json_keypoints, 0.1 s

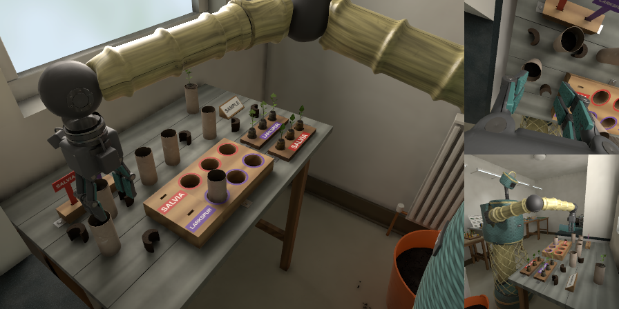R 719 242 995, -1 0 -100, 5 -100 0, 60. Camera 258 434 1451, 49 -61 -62, -78 -62 0
{"arm": {"points": [720.2, 242.3, 1114.7, 716.7, 281.9, 994.6, 721.1, 201.9, 994.8]}}

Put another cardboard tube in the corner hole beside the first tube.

{"arm": {"points": [731.1, 266.2, 1102.5, 729.0, 306.5, 982.6, 733.4, 226.5, 982.3]}}
